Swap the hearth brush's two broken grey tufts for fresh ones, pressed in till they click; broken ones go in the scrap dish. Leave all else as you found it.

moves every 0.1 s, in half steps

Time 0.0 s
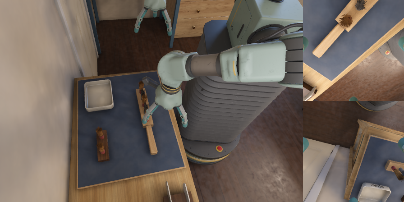C556 R512633440500600500492500400142t500418647i571541647m429541647e534585506 L522656343500600500508500600142t500582647i571459647m429459647e571556312

R503498502 L503496502
hold
L504496498500498500500
L506494494
L508492486499494502500
L511490481501492503500
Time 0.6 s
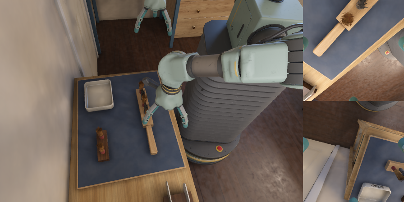C556 R512633440500600500492500400142t500418647i571541647m429541647e534585506 L523655342500600500507500600142t500582647i571459647m429459647e572556311

L517488475501488503500
L519486471502486504500
L523486467503484502500e540512470
L525486464503482502500e545518466
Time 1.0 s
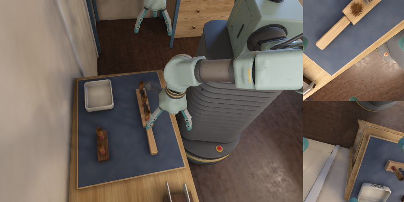C556 R512633440500600500492500400142t500418647i571541647m429541647e534585506 L525654337498600501499499600142t500582647i571459647m429459647e578557307

L531488462505480503500e550524462
L534490462505478503500e555526460
L536494465508478502500e558532459
L538498469509476501500e556540458
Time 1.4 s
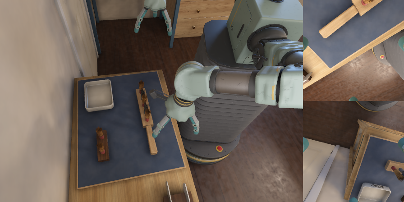C556 R512633440500600500492500400142t500418647i571541647m429541647e534585506 L530653331496600505488495599142t500582647i571459647m429459647e588561300

L541504473512476500500e557548457
L540508479513478501500e557554457
L540514486516478500500e554564457
L539518497517482498500e547572458
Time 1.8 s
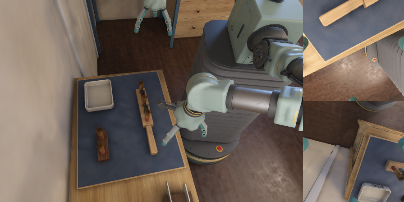C556 R512633440500600500492500400142t500418647i571541647m429541647e534585506 L535654327495599511477489597142t500582647i571459647m429459647e599569293

L535522506518484497500e539582460
L531524518521486496500e531588462
L526528527521488496500e522594466
L522528538521492496500e510598471
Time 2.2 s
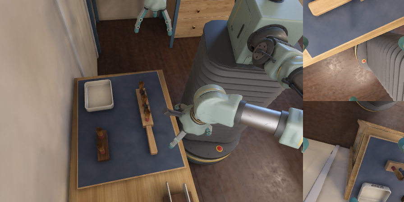C556 R512633440500600500492500400142t500418647i571541647m429541647e534585506 L541658329495597523467477591142t500582647i571459647m429459647e606582287

L516528548519496495500e496600475
L510526559519502495500e481602480
L504522565519504495500e469600487
L500518572516508496500e457596491
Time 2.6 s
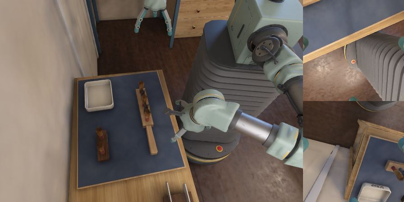C556 R512633440500600500492500400142t500418647i571541647m429541647e534585506 L543662336497595532465469588142t500582647i571459647m429459647e605598283

L498512575515512495500e446586497
L495508578511514497500
Re501500498 L494502579506518497500e428568509
L492496578504520498500e419558513
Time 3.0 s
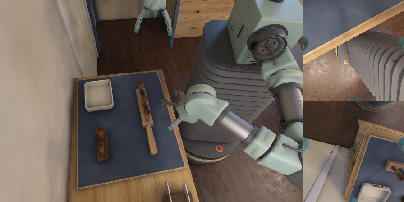C556 R512633440500600500492500400142t500418647i571541647m429541647e534585506 L542665350502592540470463588142t500582647i571459647m429459647e596611283

L491490576500522500500e413544519
L489484575496522500500e405530524
L492482567492522502500e407516530
L493480561489522503500e411502530
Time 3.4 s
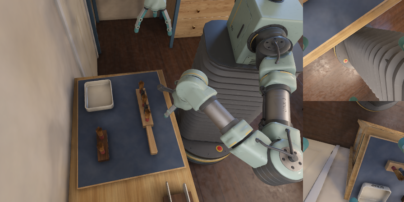C556 R512633440500600500492500400142t500418647i571541647m429541647e534585506 L540664361508592538481464591142t500582647i571459647m429459647e582616287

L494478554486522504500e411490534
L494476547484520504500e415480536
L495474541483518506500e420470539
L494472534480516507500e426466536
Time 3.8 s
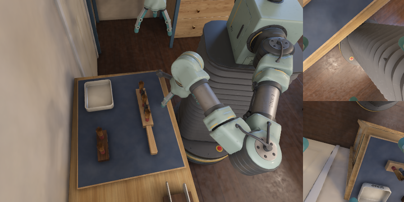C556 R512634440500600500492500400142t500418647i571541647m429541647e534585506 L539661369510595529493472596142t500582647i571459647m429459647e569614292

L493472528480516507500e438458536
L494474522479514509500e441456538
L495474518479512509500e451452534
L495474513479510509500e456454532
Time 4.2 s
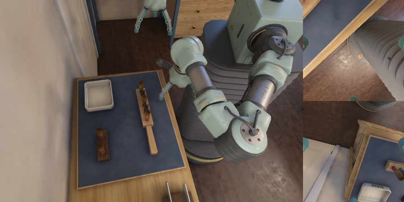C556 R512633440500600500492500400142t500418647i571541647m429541647e534585506 L538657373507598517502483598142t500582647i571459647m429459647e559607298

L497474510482508508500e464456530
L496476507482506508500e468460528
L497480505484504507500e475464523
L498482503486504508500e479466525
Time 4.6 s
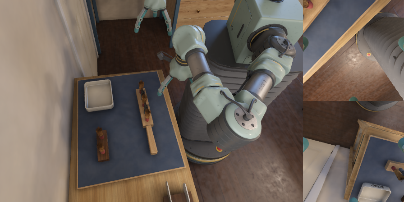C556 R512633440500600500492500400142t500418647i571541647m429541647e534585506 L536653373503600507506493600142t500582647i571459647m429459647e554600302

L499484502487504506500e484474516
L499486502e489476515
L499490502494502503500
hold
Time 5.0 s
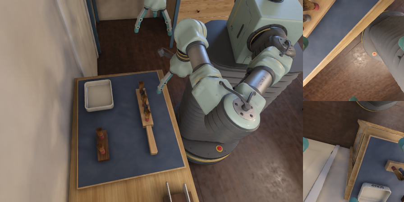C556 R512634440500600500492500400142t500418647i571541647m429541647e534585506 L536651373500600501508499600142t500582647i571459647m429459647e552596305

hold
L503496502
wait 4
L504496505
L504494505
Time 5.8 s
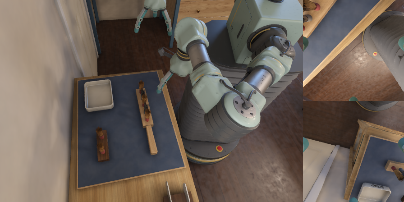C556 R512633440500600500492500400142t500418647i571541647m429541647e534585506 L536651373500600500508500600142t500582647i571459647m429459647e552595305

hold
hold
hold
hold
B501504505
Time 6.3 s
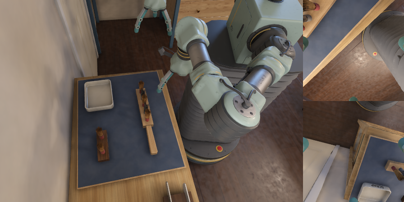C556 R512633440500600500492500400142t500418647i571541647m429541647e534585506 L536651373500600500508500600142t500582647i571459647m429459647e552595305

B503514517
B506527532
B508539547
B510549559
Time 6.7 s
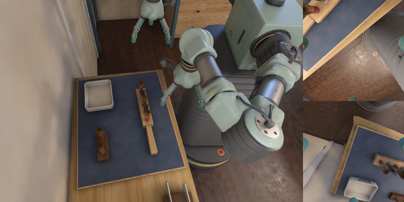C556 R508633419500600499501499400142t500418647i571541647m429541647e526585490 L538650355500600500499500600142t500582647i571459647m429459647e559595291

B510557569
R504496498 B511563574
B511565578
B511565578
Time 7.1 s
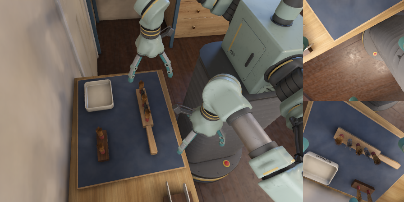C556 R506634376500600500519500402142t500418647i571541647m429541647e510585446 L547651319500600500481500598142t500582647i571459647m429459647e581595257

B510562576
B510557569
B509550560
B508540548
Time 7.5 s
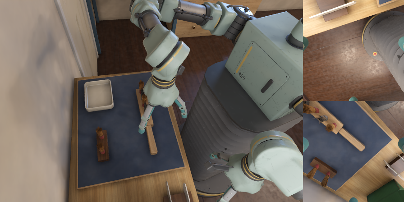C556 R515633327500600501539501408142t500418647i571541647m429541647e504585401 L567651279500600501461499592142t500582647i571459647m429459647e610595230

L499496509 B506529535
B504516520
hold
hold
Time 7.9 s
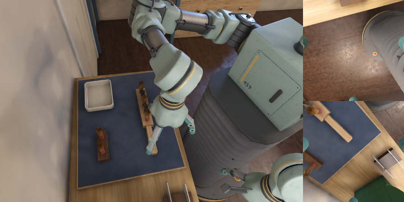C556 R518633316500600500544500410142t500418647i571541647m429541647e503585385 L573651271500600501456499590142t500582647i571459647m429459647e620595221

hold
hold
hold
hold
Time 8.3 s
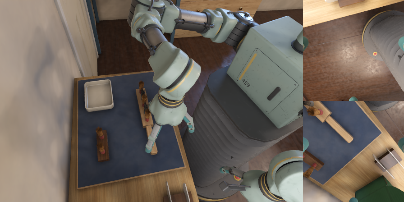C556 R518633317500600500544500410142t500418647i571541647m429541647e504585385 L572651272500600500456500590142t500582647i571459647m429459647e621595221

hold
hold
hold
hold
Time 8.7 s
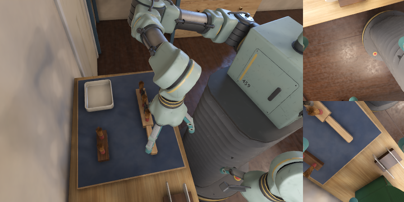C556 R518633317500600500544500410142t500418647i571541647m429541647e504585385 L572651272500600500456500590142t500582647i571459647m429459647e621595221

hold
hold
R496504519500498500500t500504500i497498500m503498500 L489500515503502502500t500496500i496502500m504502500
R491512541500494500500t500512500i490494500m510494500 L473504531508504502500t500488500i489506500m511506500
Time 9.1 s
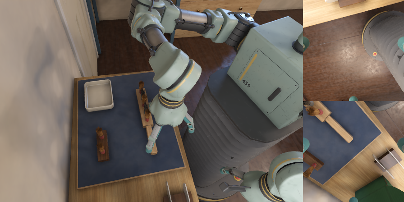C556 R518633317500600500544500410142t500419647i570540647m430540647e504585385 L572651272500600501456499590142t500581647i570460647m430460647e621595221

R481526574500490500500i490494500m510494500 L449508554513506505500t500488500i490506500m510506500
R473538600500486500500t500510499i491495499m509495499 L427514571519508506500t500490500i491506500m509506500
R466546619500484500500t500506500i491495500m509495500 L414518586523510508500t500494500i491506500m509506500
R465550630500482500500t500505500i490495500m510494500 L404520595527512509500t500495500i490505500m510506500
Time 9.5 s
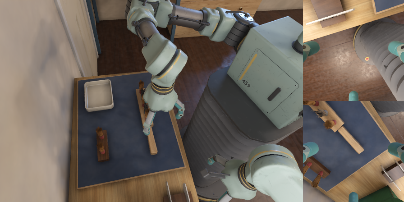C556 R513640333500600500551500414114t500434647i556532647m444532647e500589399 L560653283497599512461488591113t500566647i555468647m445468647e610598223

R466550632500482500500t500505500i490494500m510494500 L402520598527512509500t500495500i490505500m510505500
R466552635500482500500t500506500i490494500m510494500 L400520597528512511500t500494500i490505500m510505500
R466552635500482500500t500508500i490494500m510494500 L402520598528510511500t500493500i490506500m510505500
R465552634500480500500t500508500i490494500m510494500 L402522598528510511500t500492500i490506500m510506500
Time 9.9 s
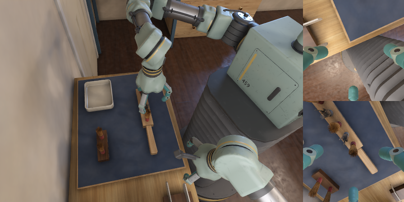C556 R507649354500600500560500420090t500442647i543525647m457525647e499595421 L544657300493596527468472591090t500558647i543475647m457475647e594605229

R466550628500482500500t500509500i490494500m510494500 L402522598528512511500t500491500i490506500m510506500
R467544617500482500500t500509500i490494500m510494500 L400522597526512510500t500491500i490506500m510506500
R477534593500486500500t500509500i489494500m511494500 L401522596528512511500t500491500i489506500m511506500
R485524567t500511500i489494500m511494500 L401522596529512510500t500490500i489506500m511506500
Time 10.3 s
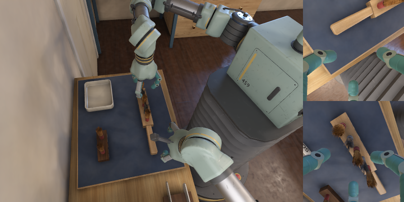C556 R502656373500600499567499426063t500453647i531518647m469518647e504600442 L527661316490590542476457587064t500547647i531482647m469482647e580613237

R493512537502494501500t500512500i489494500m511494500 L407522590527510509500t500488500i489507500m511507500
R498504515502498501500t500512500i495497500m505497500 L414518582525510509500t500488500i489507500m511507500
Rt500512500i496498500m504498500 L433514565518506508500t500487500i489507500m511507500
Rt500506499i498499499m502499499 L453510547515506506500t500487499i490506499m510506499
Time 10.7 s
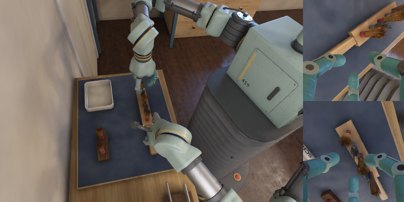C556 R501658376500600500568500427042t500468647i524514647m476514647e506601446 L513664329490584554482445582033t500532647i519490647m482490647e570622248

Rt500511496i484490493m516491493 L475504527t500487499i494503499m506503499
Rt500503500i499499500m501500500 Lt500487500i496502500m504502500
Rt500509498i489494496m511494496 Lt500495499i494503498m506503498
R503498499t500521491i478488486m522487486 L503498499t500484492i477513485m523513485
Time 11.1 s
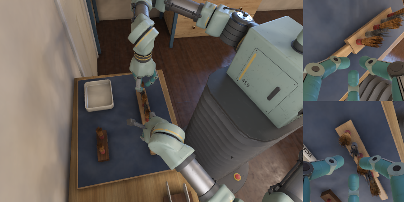C556 R501657376500600500568500427021t500477644i514508643m486508643e506601446 L511664332489582556484443580013t500518646i511494646m489494646e568624250

Rt500501500i501501500m499500500 Lt500497499i498501499m502501499
Rt500492504i513508506m487508506 Lt500487494i486508491m514508491
Lt500505504i507494504m493494504
Lt500502501i499499500m501499500
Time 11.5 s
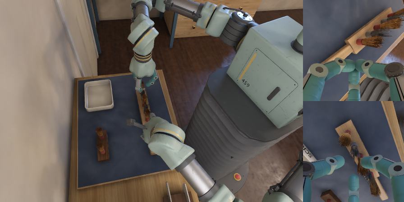C556 R501658376500600500568500427032t500475646i520512646m480512646e506601446 L511665332489582556484443580004t500512644i508497644m492497644e568624250

R505494499i504502501m496502501 L505498496t500504504i507495504m493495504
L506498494
hold
hold
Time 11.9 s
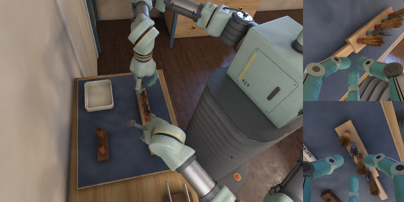C556 R501657376500600500568500427036t500474647i522513647m478513647e506601446 L511665331489582556484443580013t500515647i513493647m487493647e568624250

hold
R503512502500502500500 L500510507t500496500i498501500m502501500
R502530504 L498528515t500494500i495502500m505502500
R502560504 L496550528t500494500
R502582501 L494566535501502503500t500494500i495503500m505503500
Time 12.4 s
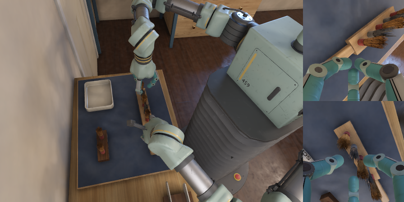C556 R501661376500600500567500426036t500474647i522513647m478513647e506603446 L511668333489582556484443580005t500510647i510494647m491494647e567626251

R503590499 L495568532t500494500i495503500m505503500
R505584499t500504500i496497500m504498500 L497562521i495503500m505503500
R507566500t500505500i495497500m505498500 L499550509t500494497i494504497m506504497
R509548501t500505500i495497500m505497500 L502542501t500495497
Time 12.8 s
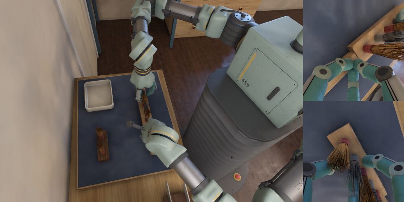C556 R502675376500600500567500426030t500477647i520511647m480511647e505611446 L509679337489582557485442580000t500507648i507496648m493496648e566633255

R509528501t500505500i495497500m505497500 L505536496i495503497m505503497
Rt500505500i495497500m505497500 L506538494t500493497i494503497m507502497
Rt500505500i495497500m505498500 L505538496
Rt500505500i495497500m501501500 Lt500491496i494499498m506498498
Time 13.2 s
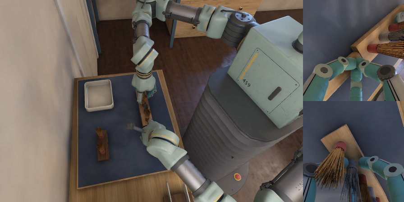C556 R502679376500600500567500426019t500482647i514508647m484508647e505613446 L509681337488581557486441580001t500511649i507502645m493502645e567635254

Rt500500499i495497499m500501499 L503532502i494497499
Rt500499499i495497499 Lt500490495
Rt500506498i494497497m507497497 Li495495500
Rt500516493i485491490m518491491 Lm506495500
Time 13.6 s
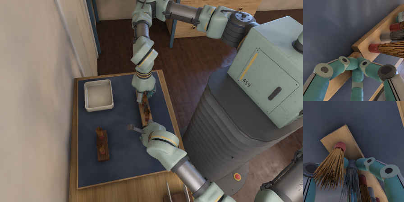C556 R502679376500600500567500426016t500483647i511506647m484507646e505613446 L509681336488581558486441580002t500512649i506504644m493504644e567635254

Rt500523488i476486481m527486483 Lt500490496
Rt500525486i473484478m526487482 Lt500491496i495494500m506494500
R502494501 Li496494500m505494500
R500486500i474483479m524486483
R501478498500500500500t500523487
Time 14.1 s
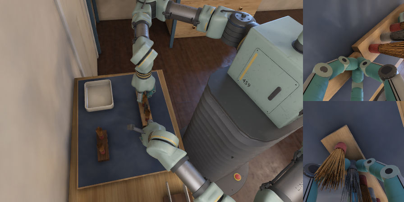C556 R502679376501600500567500426010t500485646i509507646m488506645e505613446 L509682337488581558486441580002t500512649i506504643m493504644e567635254

R501470498 Lt500492496i496493501
R498468499500500500500 Lm504493501
R497472498500500496500t500518491i481485486m518489489
R496476500501500494500t500519490i480484484m519489488
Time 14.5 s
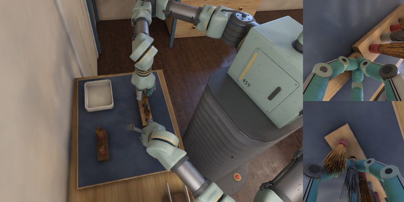C556 R502675376501600501567500426010t500485646i509506646m488506645e505611446 L509682337488581558486441580002t500512649i506504643m493504643e567635254

R497484498t500517491i483486487m517490490 Li497493500
Lt500492496
Li497492501m504492501
Rm516490490 Lt500493497m503492501
Lt500493497
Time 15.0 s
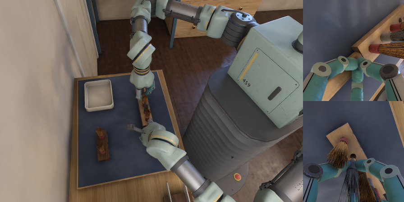C556 R502673376503600501567498426011t500485646i509506646m488506645e505610445 L509682337488581558486441580002t500512648i507503643m493504643e567635255

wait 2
R500500500i483485486 Lt500494497m503491501
R499500502 Li497492501
hold
R499500502
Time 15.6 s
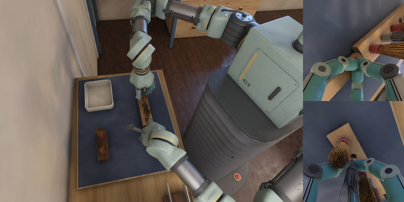C556 R501673376503600501567498426011t500485647i510506646m488506645e505610445 L509682337488581557486441580002t500512648i507503642m493504642e567635255

Li498491502m503491502
hold
Ri483484487m515489491
R498498499 Lm502491502
R486492497
R469486494 Lt500495498
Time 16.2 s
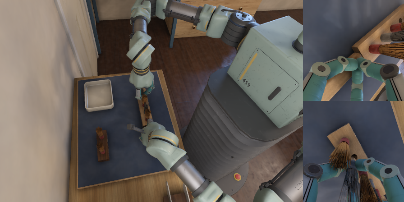C556 R501673376503600501567498426011t500485647i510505646m488506645e505610445 L509682337488581557486441580002t500512648i507503642m493504642e567635255

R441476487499500502500
R415468484500500504500e490470473
R394462483499500506500t500518490i483484486m514489491 Lm502490502
R382462488496500507500
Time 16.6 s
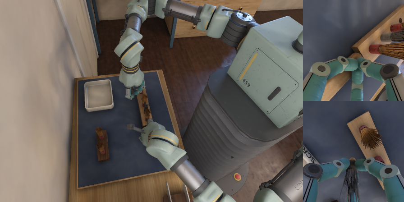C556 R491670375502600501567499426011t500485647i510505646m488506645e504606442 L509682337488581557486442580002t500512648i507503642m493504642e567635255

R386472502486500508500
R394486515475500511500
R406502531464500514500t500520489i482484485m515489490 Li499490502
R409510542459500516500t500519489i483484486m514489491 Lt500496498
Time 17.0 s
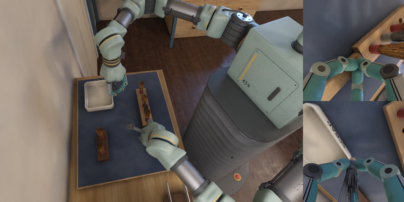C556 R471666375497599490567494426011t500485647i510505646m488506645e505607444 L509682337488581557486441580002t500512648i507503642m493503641e567635255

R409514549456500516500
R411516550456500516500
R415516548459500516500 Lt500496498
R422514543462500515500
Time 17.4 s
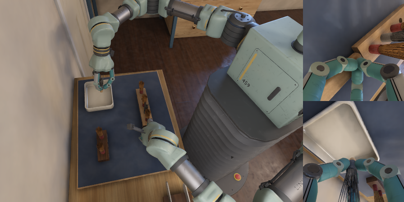C556 R457669382489594466568482429011t500485646i510505646m488506645e510614455 L509682337488581557486442580002t500512647i507503641m493503641e567635255

R439510534470500513500m513489492
R457506524479500509500
R477504512488500505500
hold
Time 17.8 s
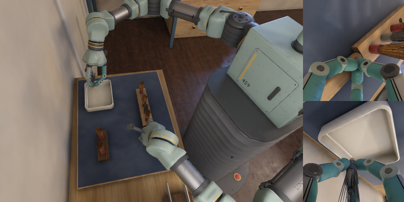C556 R448670387484587453570476432011t500485646i510505646m488506645e512618458 L509682337488581557486442580002t500512647i507503641m493503641e567635255

hold
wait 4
R501496498
Lt500497498
Rt501520489m512490493
